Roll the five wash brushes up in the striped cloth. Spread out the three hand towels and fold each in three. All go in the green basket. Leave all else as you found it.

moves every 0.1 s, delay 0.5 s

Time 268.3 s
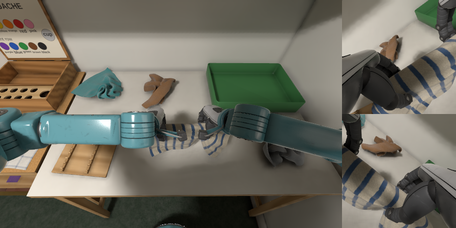C552 R528618322484599501493498600035t515522624i521571625m504573626e607578273 L494619320515599504507503400035t515477624i521428625m504427625e414574289 E500552

R500495533501496500500 L501495528501497500500
R500496532501496500500 L500496528502497500500e509493506
R501498531502497501500 L501497527502496500500e510493506
R501498531502497501500 L501498526502496500500e511495505
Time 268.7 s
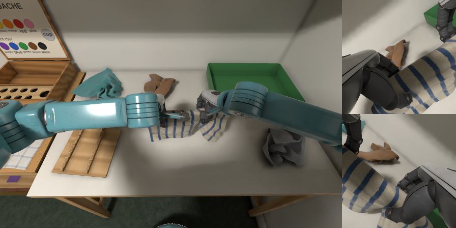C552 R528615335484599503487495599035t516522624i521571625m504573626e606574277 L494615331515599507513505401035t515477624i521428625m504427625e417571291 E500552

R501498531501497500500 L502499526501497500500
R501499530501497500500 L501499527501497501500
R501499530501497500500 L502499527501497501500
R502499531501497500500 L503499527502497500500
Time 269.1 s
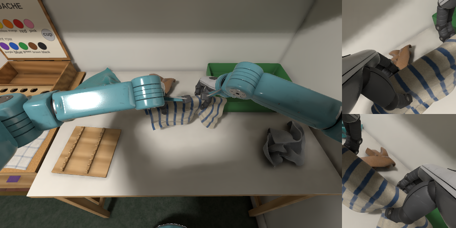C552 R528613349484599503482494598035t516522624i521571625m504573626e602572282 L494613343514599509518507402035t515477624i521428625m504427625e420569293 E500552

R502499531502497500500 L503499527502497500500
R502499531502497500500 L503499528501497500500
R502499531501497500500 L503499528501497500500
R503499531501497501500 L503499528502497500500e521492504
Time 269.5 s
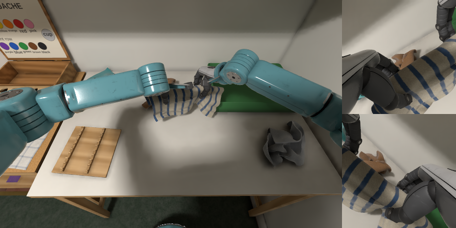C552 R528613363483598504478492597035t516522624i521571625m504573626e596570286 L495613355513599511523508403035t515477624i521428625m504427625e426567295 E500552

R503500531 L503500528502497500500e524491504
R503499529501498500500 L504499526501497500500
R501500518 L502500516501498500500
hold
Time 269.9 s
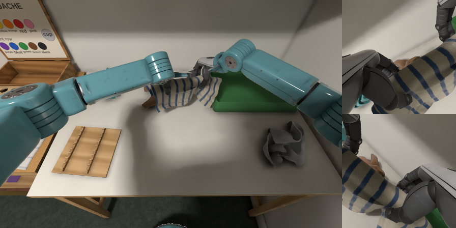C552 R529612376483598504473491596035t516522624i521571625m504573626e589567291 L496612367513598512527509404035t515477624i521428625m504427625e433566297 E500552

hold
hold
R500500500
hold
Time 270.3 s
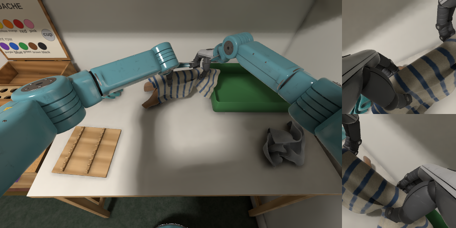C552 R530612387482598504470490595035t516522624i521571625m504573626e576563297 L498612377512598514530510405035t514477624i521428625m504427625e444562298 E500552

hold
hold
hold
hold
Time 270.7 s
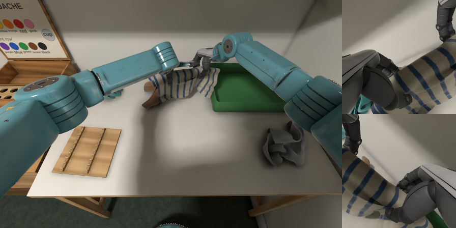C552 R530612389482598505470490595035t516522624i521571625m504573626e573563297 L498612379512598515531510405035t514477624i521428625m504427625e445562298 E500552

hold
hold
R500496500501499500500 L499496501501500501500
R499493500502499500500 L499493501502500501500
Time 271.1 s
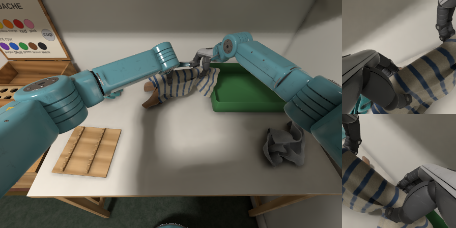C552 R530612389482598505470490595035t516522624i521571625m504573626e573563297 L498612378512598515531510405035t514477624i521428625m504427625e445562298 E500552

R499492501502500501500 L499492501502500501500
R498492501502500501500 L498492501502500501500
R498492501502500501500 L498492501502500501500
R498492500503500501500 L498492500502499500500
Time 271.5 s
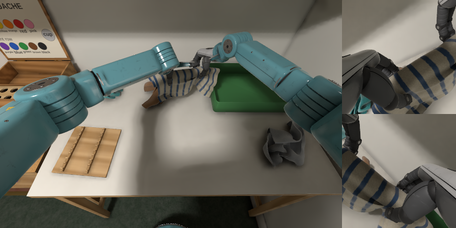C552 R530612389482598505470490595035t516522624i521571625m504573626e573563297 L498612378512598515531511405035t514477624i521428625m504427625e445562298 E500552

R499492500 L498492500503499500500
R499493500502500500500 L499492501503500501500
R499495501
hold
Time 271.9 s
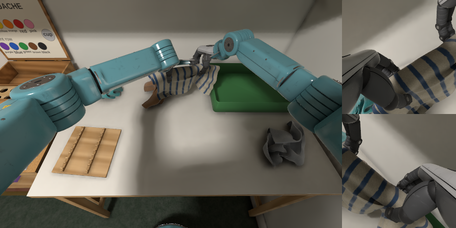C552 R529609390481598508469486594035t516522624i521571625m504573626e575562297 L497609379510598518530514406035t514477624i521428625m504427625e444561299 E500552

L500500500
hold
hold
hold
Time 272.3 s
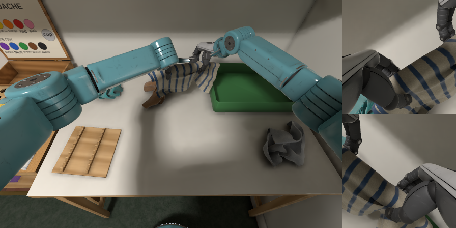C552 R529606390480597512470483594035t516522624i521571625m504573626e577562297 L496606380510597521530518406035t514477624i521428625m504427625e442561299 E500552

B501499498
B503498497
B504497496
B504497495
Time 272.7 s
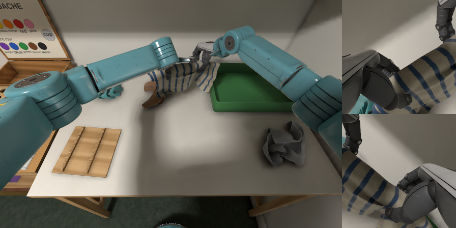C552 R529606390480597512470483594035t516522624i521571625m504573626e577562297 L496606380510597521530518406035t514477624i521428625m504427625e442560299 E500552

B505496494
R500499499 B506495493
B507495492
B507495491
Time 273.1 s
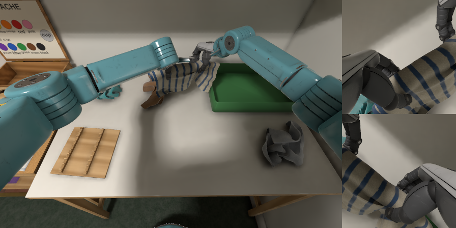C552 R529606390480597512470483594035t516522624i521571625m504573626e577562297 L496606380510597521530518406035t514477624i521428625m504427625e442560299 E500552

B508494491
B508494491
B508494490
B508494490
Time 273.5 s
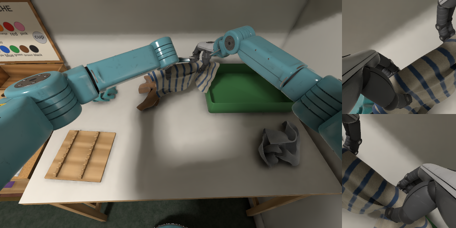C552 R529605390480597512470483594035t516522624i521571625m504573626e576562297 L496606380510597521530517406035t514477624i521428625m504427625e442560298 E500552

B508494491
B508494491
B508494491
B507494491
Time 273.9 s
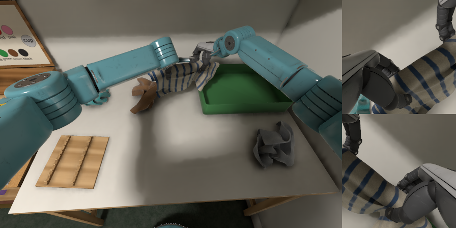C552 R529606390480597512470483594035t516522624i521571625m504573626e576562297 L496606379510597521530517406035t514477624i521428625m504427625e441560298 E500552

B506494492
B506495493
B506496494
B505497494
